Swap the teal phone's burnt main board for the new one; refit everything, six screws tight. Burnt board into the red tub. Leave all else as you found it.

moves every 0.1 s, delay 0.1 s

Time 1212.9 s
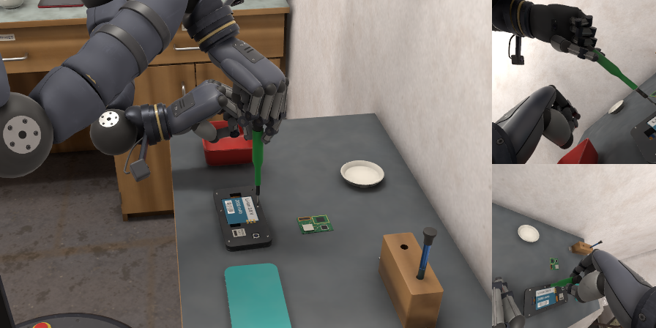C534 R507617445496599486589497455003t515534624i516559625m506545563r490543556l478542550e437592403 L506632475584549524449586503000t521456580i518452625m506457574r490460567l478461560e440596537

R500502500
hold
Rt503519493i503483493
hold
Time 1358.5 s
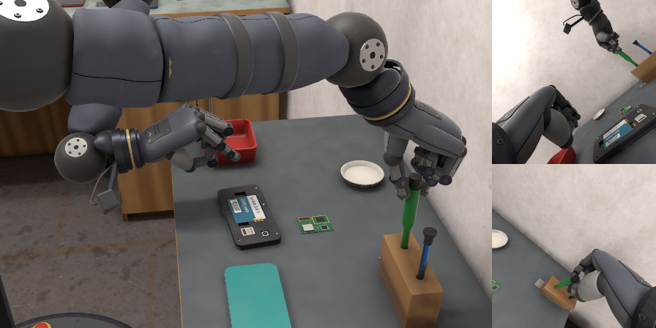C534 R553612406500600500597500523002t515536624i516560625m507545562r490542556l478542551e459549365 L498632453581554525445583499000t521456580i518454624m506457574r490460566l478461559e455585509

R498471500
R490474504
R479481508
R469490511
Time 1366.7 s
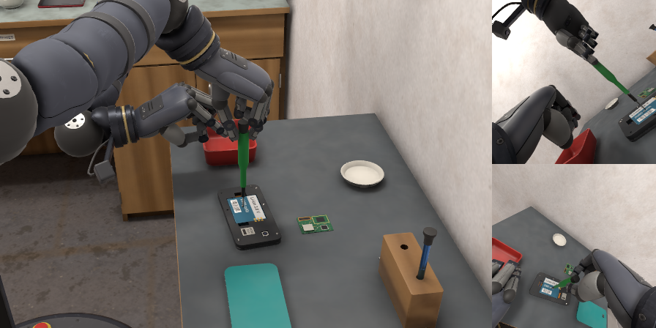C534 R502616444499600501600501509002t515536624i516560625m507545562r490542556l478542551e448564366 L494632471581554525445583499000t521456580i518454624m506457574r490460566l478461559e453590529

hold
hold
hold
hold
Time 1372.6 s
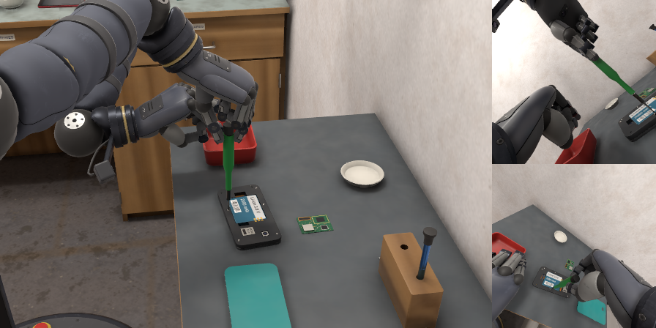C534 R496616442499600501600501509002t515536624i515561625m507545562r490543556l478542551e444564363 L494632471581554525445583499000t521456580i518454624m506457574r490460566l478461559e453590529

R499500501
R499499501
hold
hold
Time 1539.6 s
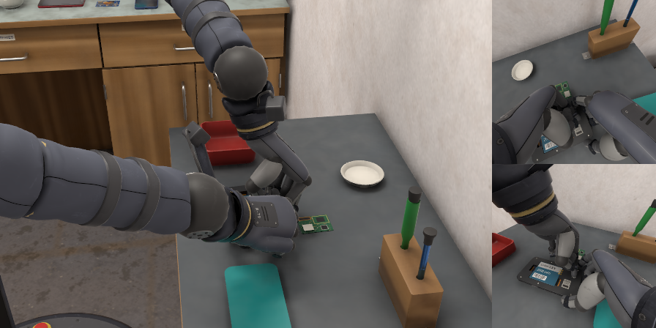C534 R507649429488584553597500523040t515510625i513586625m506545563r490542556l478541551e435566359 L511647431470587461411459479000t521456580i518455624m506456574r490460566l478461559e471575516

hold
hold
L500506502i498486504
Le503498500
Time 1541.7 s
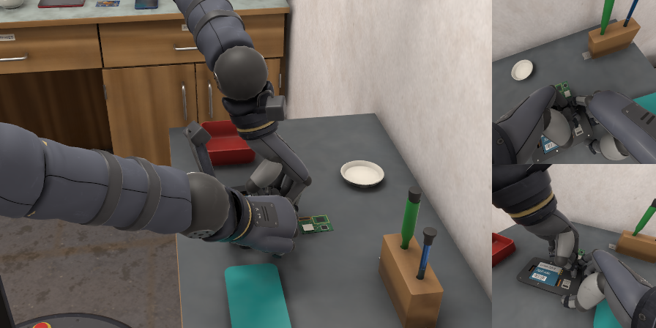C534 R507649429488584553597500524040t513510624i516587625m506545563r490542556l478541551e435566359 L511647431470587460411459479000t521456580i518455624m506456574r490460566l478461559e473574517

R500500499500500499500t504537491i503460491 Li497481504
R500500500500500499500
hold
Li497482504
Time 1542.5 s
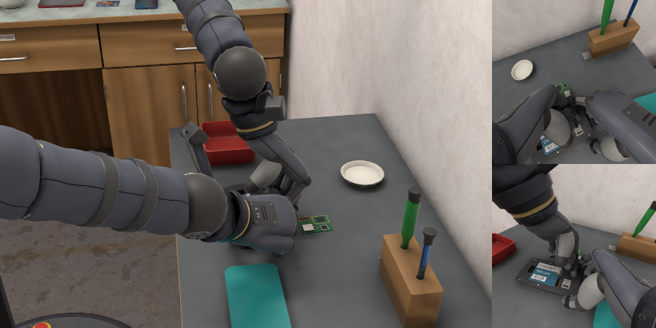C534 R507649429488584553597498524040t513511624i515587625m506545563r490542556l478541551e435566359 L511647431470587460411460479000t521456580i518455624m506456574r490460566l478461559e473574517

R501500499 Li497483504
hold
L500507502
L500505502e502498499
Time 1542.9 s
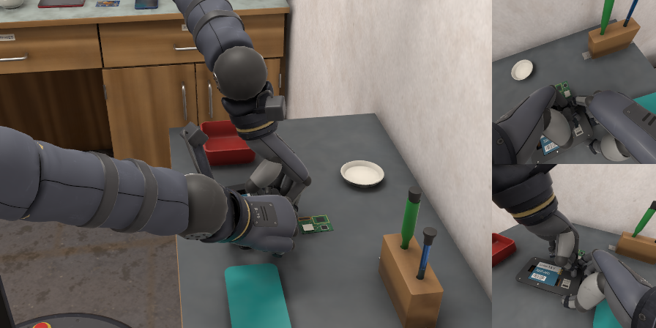C534 R507649429488584553597498524040t514511624i515587625m506545563r490542556l478541551e435566359 L511647431470587460411460479000t521456580i518455624m506456574r490460566l478461559e473574517

L500504502e504495500
Rt505538491 L500502502e505495501
L500500502e504496501
L501498502
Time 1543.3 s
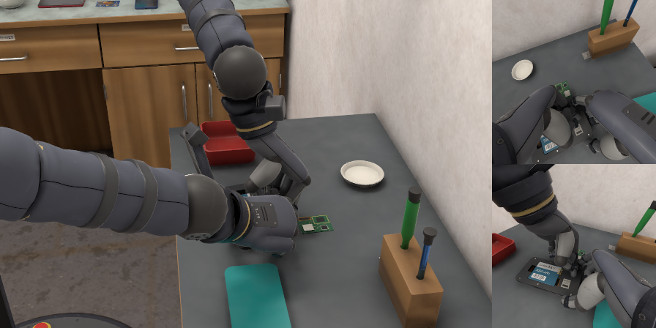C534 R507649429488584553597498524040t515510624i515587625m506545563r490542556l478541551e434566359 L511647431470587461411459479000t521456580i517453624m506456574r490460566l478461559e474572517

R500500500 L501495502
L502491503i498488502
L501487505
L499485508i499495500
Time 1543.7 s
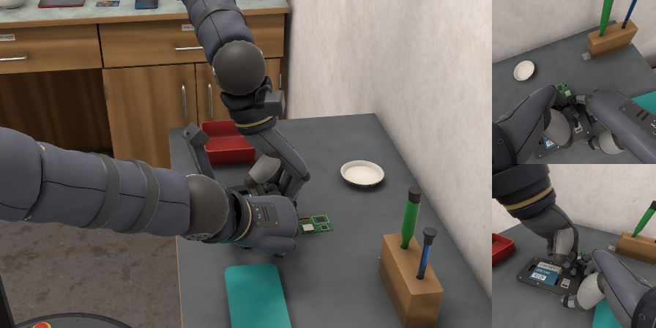C534 R508649428489584553597498524040t516510624i515586625m506545563r490542556l478541551e435566359 L511645431470587461411459479000t521456580i516445626m506456574r490460566l478461559e475571518

L497484510i501506499
L497483513i501508498
L497487511i501507498
hold
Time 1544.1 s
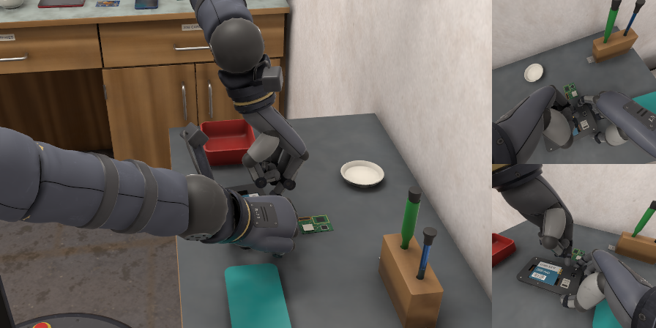C534 R507649428489584553597498524040t517510625i515586625m506545563r490542556l478541551e434566359 L510638435470587461411460478000t521456580i516448626m506456574r490460566l478461559e477570525

L500499501
L500500499
hold
hold
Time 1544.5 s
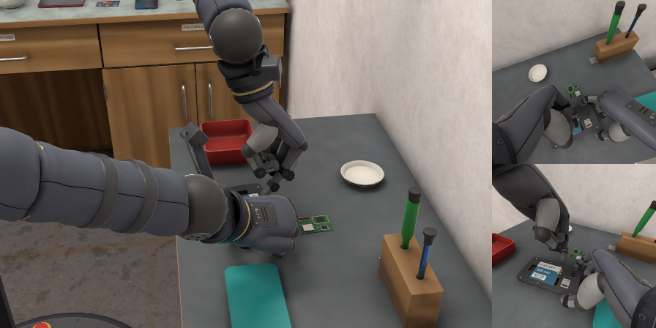C534 R507649428489584553597498524040t517510625i515586625m506545563r490542556l478541551e434566359 L510636437470587461411460478000t521456580i517452625m506456574r490460566l478461559e478570526

L498497507
R500500500 L496493513
R500501500 L495492517e503496520
Rt501538491 L494492518500500498500
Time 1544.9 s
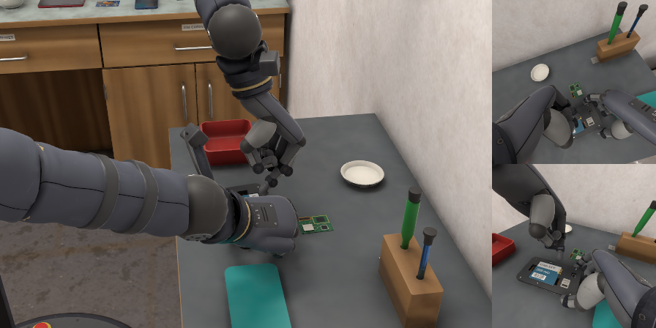C534 R507649428489584553597498524040t517510625i515586625m506545563r490542556l478541551e434566359 L509635439470587461411460478000t521456580i517452625m506456574r490460566l478461559e478569530

L492494519502500492500
R499501501 L488495519503500486500
L486496518503500483500
L486497518503499482500
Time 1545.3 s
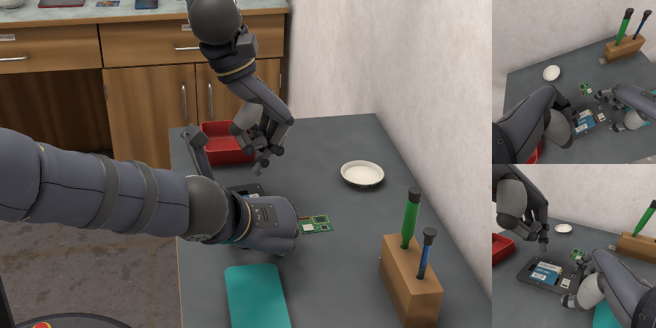C534 R507649428489584553597498524040t517510624i515586625m506545563r490542556l478541551e434566359 L506632447480591463407470478000t521456580i517452625m506456574r490460566l478461559e478569539

L486497517503499482500e493505514
R500501500 L486498516503500483500
L492498510502500489500
hold
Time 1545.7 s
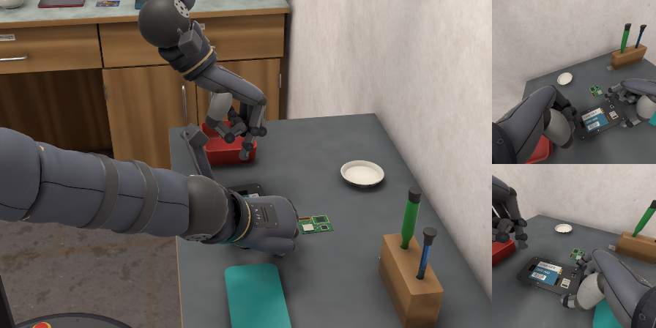C534 R507649428488584553597498524040t517510624i515586625m506545563r490542556l478541551e434566359 L501631455505594467403497476000t521456580i517452625m506456574r490460566l478461559e474572545

hold
hold
hold
Rt500535493i503464493r500501499l500500499
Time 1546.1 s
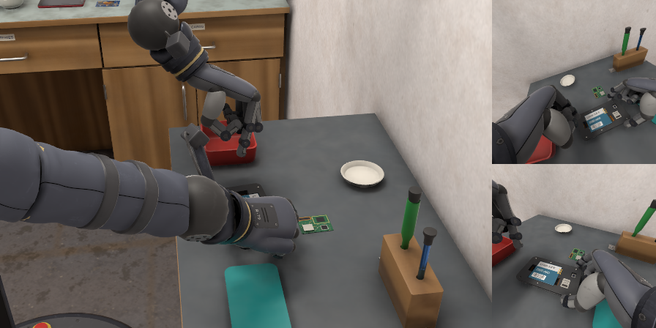C534 R507649428488584553597498524040t517510624i515586625m506545563r490542556l478541551e434566359 L501631456508594467403500476000t521456580i517452625m506456574r490460566l478461559e474572546

Rt499526496i502472496
Rt499521497i502477498 L500500500
Rt499517498i502481499
Rt498516499i502483499
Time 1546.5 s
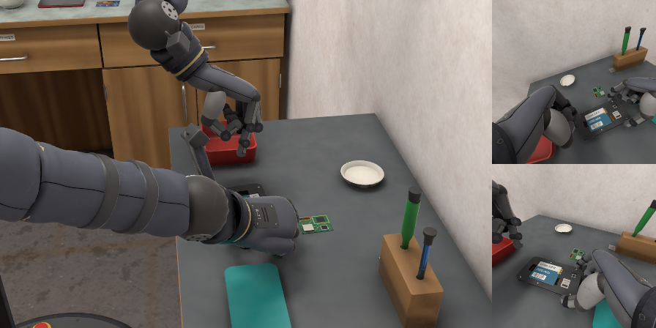C534 R508649428488584553597498524041t517510624i515587625m506545563r490543555l478542550e434566359 L501631456508594467403500476000t521456580i517452625m506456574r490460566l478461559e474572546

Rt498515499i501484499
Rt498512499i501487499
hold
hold
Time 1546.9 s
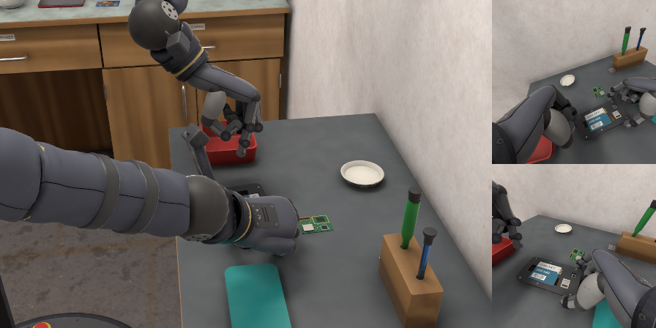C534 R508649428488584553597498524042t517509624i515587625m506545563r490543555l478542550e434566359 L501631456508594467403500476000t521456580i517452625m506456574r490460566l478461559e474572546

Ri501486500
R499502500
hold
hold
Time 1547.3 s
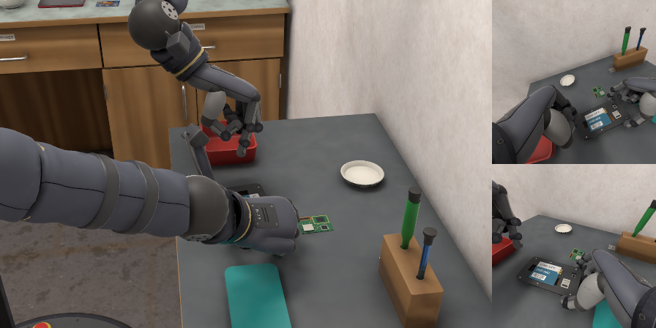C534 R508649428489584553597498524042t517509624i515587625m506545563r490543555l478542550e434566360 L501631456508594467403500476000t521456580i517452625m506456574r490460566l478461559e474572546

hold
R499503501
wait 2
R499502501
Rt496512499
R499501500
hold
R499501500
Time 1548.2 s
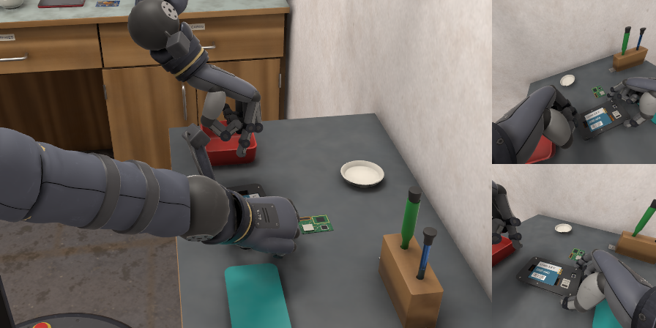C534 R508649428488584553597499524042t517509624i515587625m506545563r490543555l478542550e434567360 L501631456508594467403500476000t521456580i517452625m506456574r490460566l478461559e474572546

hold
hold
R499501500t498507500i500493500
Rt500501500i500499500
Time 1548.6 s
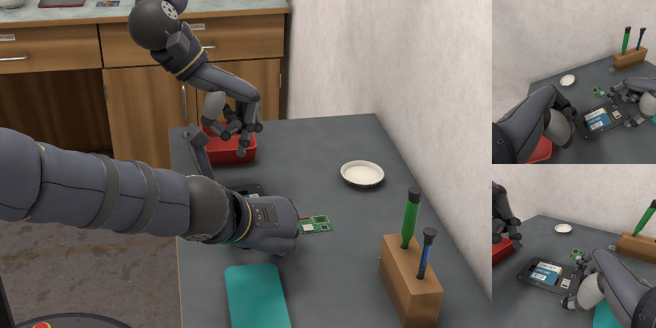C534 R508649428488584553597498524042t516509624i515587625m506545563r490543555l478542550e434566360 L501631456508594467403500476000t521456580i517452625m506456574r490460566l478461559e474572546

Rt500498500i500501500
Rt500497500i500502500
Rt499496500i500503500
Rt499495500i500504500
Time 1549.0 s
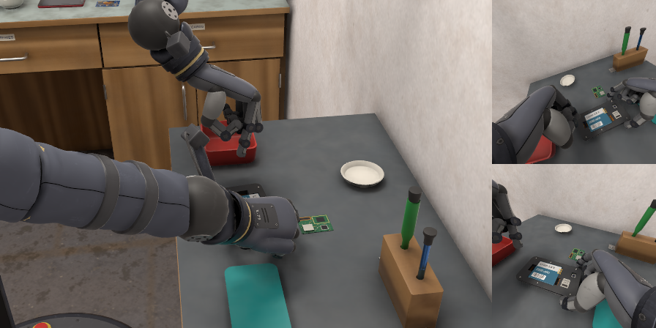C534 R507649428488584553597498524045t518507624i515590625m506545563r490543555l478542550e434567360 L501631456508594467403500476000t521456580i517452625m506456574r490460566l478461559e474572546

Rt499495500i500503500
Ri501500500
Rt498496500i500499500
hold
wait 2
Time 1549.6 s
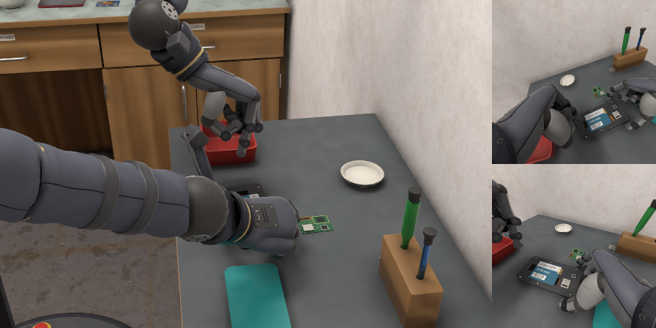C534 R507649428488584553597498524051t517503624i515591625m506545563r490543555l478542550e434567360 L501631456508594467403500476000t521456580i517452625m506456574r490460566l478461559e474572546

hold
Rt497498499
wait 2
R500491502499500499500t497499500 L498497508
R499482503497500499500 L496494516
R498484505495499499500t499500500m500499503r500498502l500499502 L496494516
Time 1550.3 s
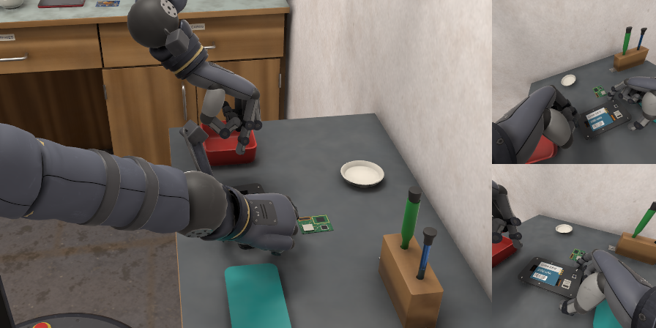C534 R507647429489585552597498524052t515501624i515591625m506545563r490543555l478542550e435565359 L500630458508594467403500476000t521456580i517452625m506456574r490460566l478461559e474572547

R497491508493500499500t501501500m500499506r500499503l501498505e504493497 L497496512
R498495509493500498500r500498507l501499504e498503501 L498497509
R500494508493500498500m500500506r500500505l501499506e493509503 L498497508
R498495509491500498500m500500506r500499503e490514505 L498497510
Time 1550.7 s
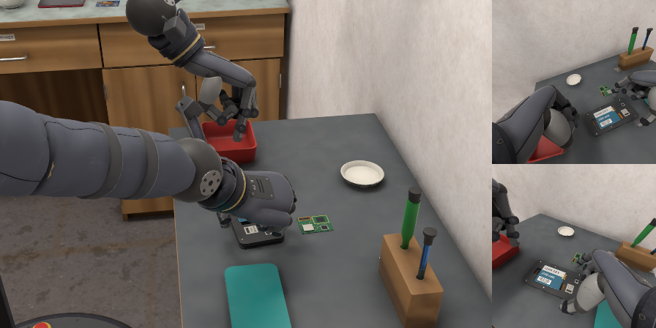C534 R506643432490589544597499525051t515502624i515591625m506544568r490541560l478540554e437561357 L499628463508594467403500476000t521456580i517452625m506456574r490460566l478461559e473571553

R497495513486500497500r500500502l500499504 L497495515500499500500
R497494517483500496500r500500502l500500502 L496493520e498493518
R497493519482500495500r500500502 L495493521e498491519
R497494518482500495500r500500502 L496494517
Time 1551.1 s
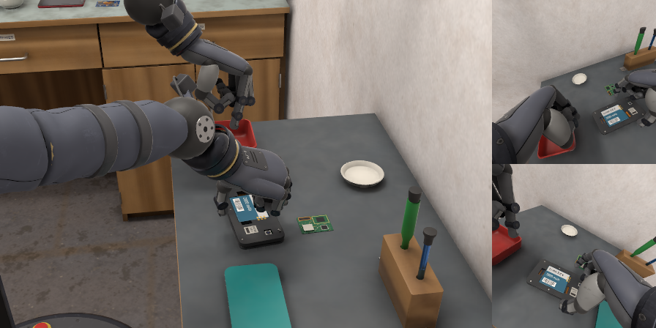C534 R506641437494597524597500525051t516502624i515591625m506544574r490541563l478539559e434568360 L498626470508594467403500475000t521456580i517452625m506456574r490460566l478461559e472569558

R497495518482500495500l501500501 L498497509
R497496514484500496500
R498497508r500499501
hold
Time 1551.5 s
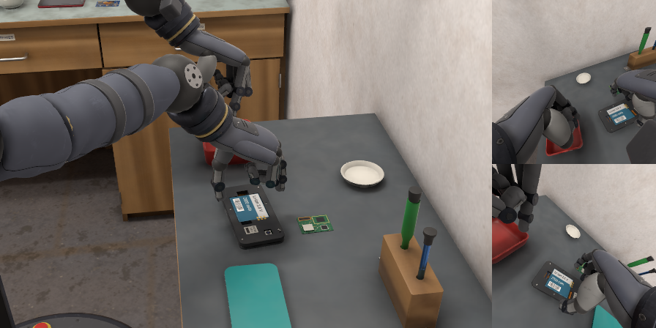C534 R505639443500600501597500524051t516502624i515591625m506544574r490541565l479539560e437574369 L497625474508594467403500475000t521456580i517452625m506456574r490460566l478461559e471567563

hold
Rt499500501
Rt499499501i501501500m500499503
R500500500499500500500t499495501i503506501m499502519
Rt500491500i506511500m498522541
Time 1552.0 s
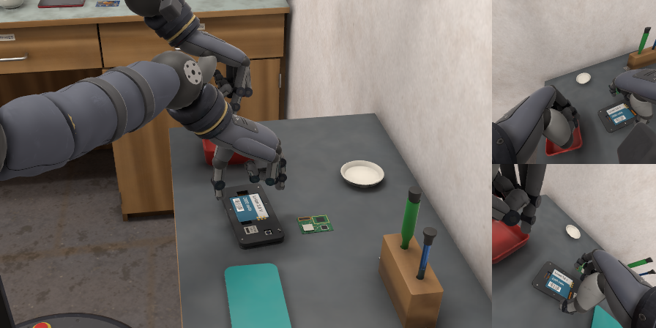C534 R505639443500600500597500525051t515501625i515592625m506543575r490540566l479539560e438575369 L497625473508594467403500475000t521456580i517452625m506456574r490460566l478461559e471567563

Rt500488499i507512499m499545546
Rt501491498i506508498m501555533
Rm502541512
Rm501524501
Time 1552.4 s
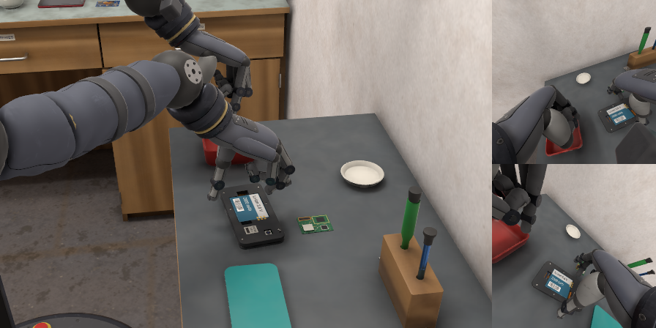C534 R505639443500600499597500525089t515490623i522605625m505582624r490540566l479539560e438575370 L497625473508594467403500475000t521456580i517452625m506456574r490460566l478461559e471567563

hold
Rt499504501i501500500m500499500
R499503500t499510501i500497500m500495500
R499508501i500497500
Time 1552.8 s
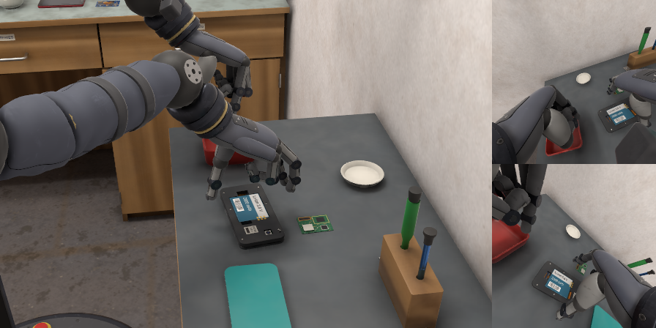C534 R505639443500600500597500525096t515489623i524602625m506605625r490540566l479539560e438575370 L497625473508594467403500475000t521456580i517452625m506456574r490460566l478461559e471567563

R499511502m500495500
R499511503i500502498m500495500
R499507502i500504498
Rt500501501i500508498m501500500
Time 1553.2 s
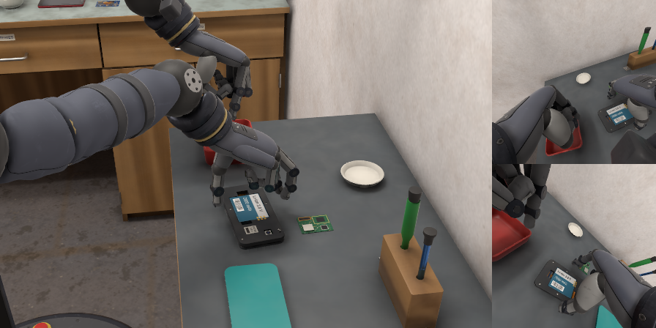C534 R504643443500600500597500525083t515498624i523595627m506597625r490540566l479539560e437576371 L497625473508594467403500475000t521456580i517452625m506456574r490460566l478461559e471567563

Rt501509501i500504499m500497500r500500499l500500499
Rt501500500i501503498m500499500r500500501
Rm500499500
R500505500t500495499i501498499m500501500r500500501
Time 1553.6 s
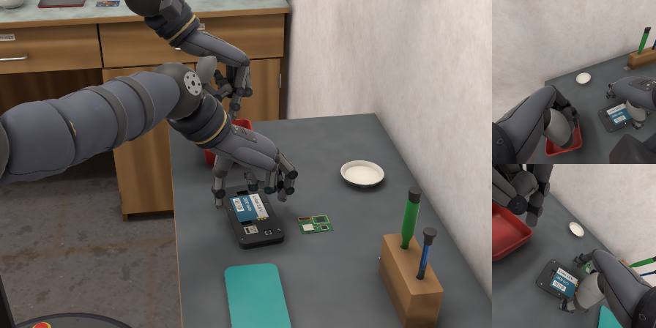C534 R504643444500600500597500525078t515503625i523599626m506594625r490540565l479539559e437577371 L497625473508594467403500475000t521456580i517452625m506456574r490460566l478461559e471567563

R500512500i500497500l500500501
R499513500i500497500
R499510500
hold
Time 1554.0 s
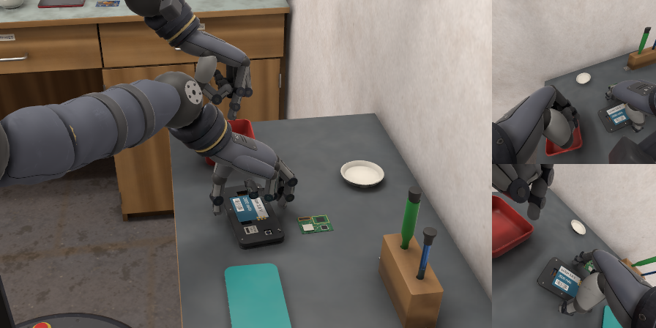C534 R504647443500600499597500525082t515498624i524596626m506595625r490540566l479539560e437578372 L497625473508594467403500475000t521456580i517452625m506456574r490460566l478461559e471567563

R500502500
hold
hold
Rt500503500i500498500m500498500
Rt500512500i500490500m500490500
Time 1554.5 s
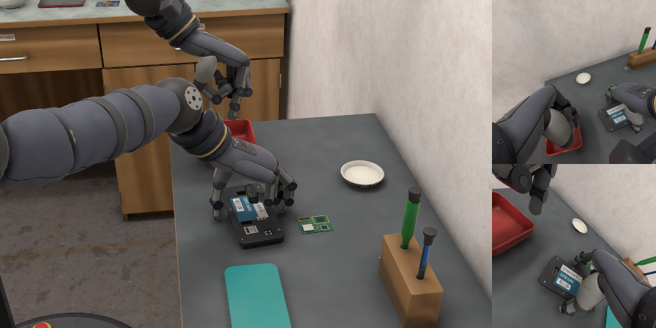C534 R504649443500600500597500525082t515498624i524595625m506595625r490540566l478539560e436578373 L497625473508594467403500475000t521456580i517452625m506456574r490460566l478461559e471567563

Rt500512500i500488500m500488500
Rt500503500i500499500m500499500
Rt500506500i500499500m500499499r500500498l500500499
Rt500511500i499497500m500498499r500500497l501500497
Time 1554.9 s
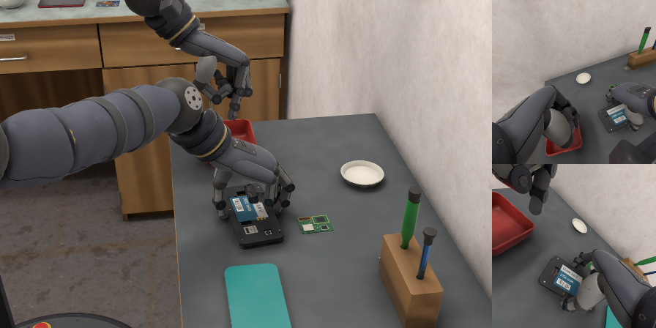C534 R504649443500600500597500525067t515506624i524588626m506588626r490540566l478539560e436578373 L497625473508594467403500475000t521456580i517452625m506456574r490460566l478461559e471567563

Rt500513500i499494500m500494499
Rt500512500i500493500m500493500r500500497
Rr500500497l501500497
Ri500493500
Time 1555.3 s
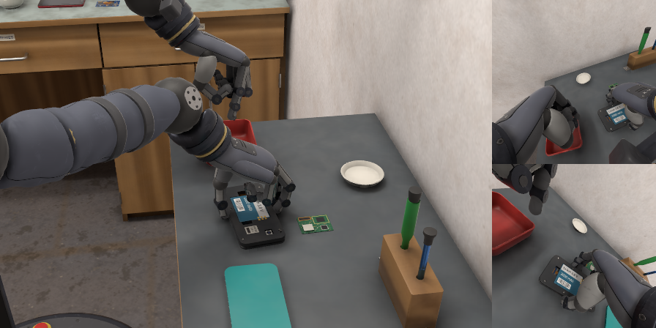C534 R504649443500600500597500525064t515509624i524587625m506587625r490540562l479539557e436578373 L497625473508594467403500475000t521456580i517452625m506456574r490460566l478461559e471567563

Rt501512499r500500497
Rr500500497l500500498
hold
Rr500501497l500500498
hold
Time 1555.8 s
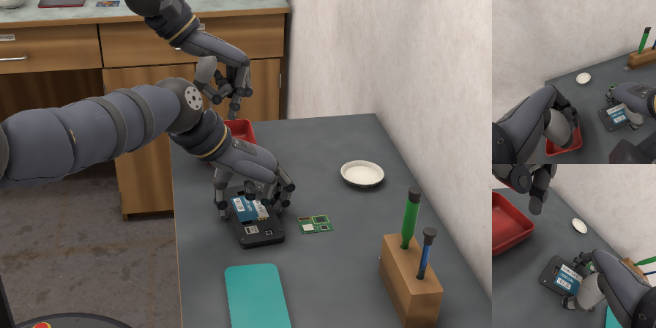C534 R504649443500600499597500525063t515509624i524587625m506587625r490540559l479539553e436578373 L497625473508594467403500475000t521456580i517452625m506456574r490460566l478461559e471567563

hold
Rr499501499l500501499
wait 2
R500499500r500502499l500501499
R500498500
R500496500
R500495500
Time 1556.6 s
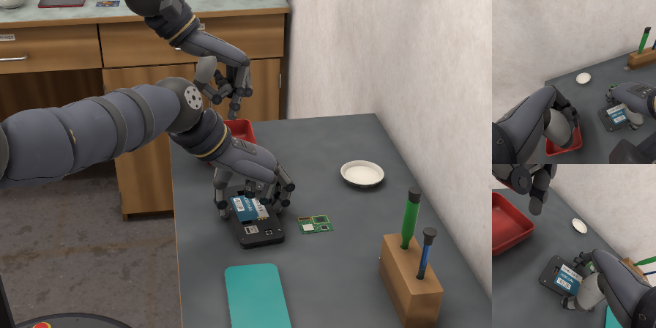C534 R504648443500600500597500525063t515509624i524587625m506587625r490543556l478541551e436578373 L497625473508594467403500475000t521456580i517452625m506456574r490460566l478461559e471567563

R500495500
R500495500
hold
hold
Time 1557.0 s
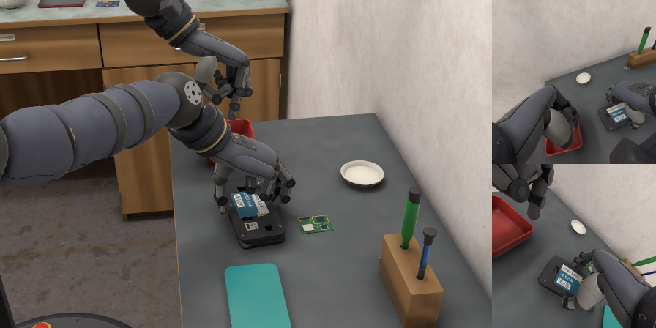C534 R504646443500600500597500525063t515509624i524587625m506587625r490543556l478541551e437577372 L497625473508594467403500475000t521456580i517452625m506456574r490460566l478461559e471567563

hold
R499497501498500499500
R499494501496500499500
R500492499496500499500
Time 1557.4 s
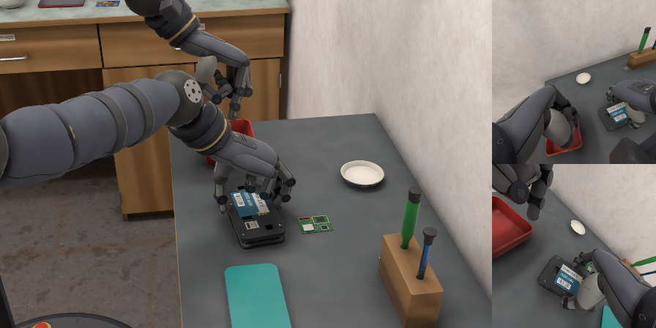C534 R504646443500600498597500524063t515509624i524587625m506587625r490543556l478541551e437578372 L497625473508594467403500475000t521456580i517452625m506456574r490460566l478461559e471567563

R501491496497500499500
R501492487498501500500e502492490
R502493480
R502496475500502500500
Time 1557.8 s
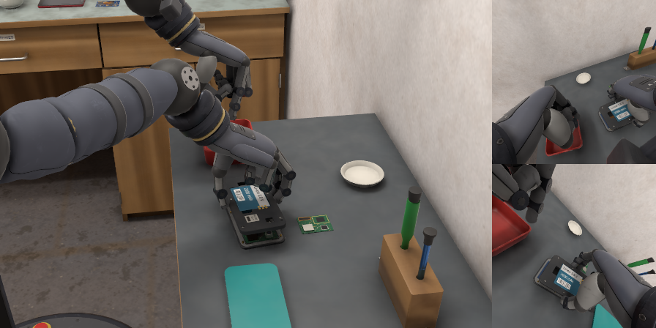C534 R504642441501600494597500524063t515509624i524587625m506587625r490543556l478541551e437576371 L497625474508594467403500475000t521456580i517452625m506456574r490460566l478461559e471567563

R501499473500502500500
R501500473500503500500
R502500473500503500500
R501500473500502500500
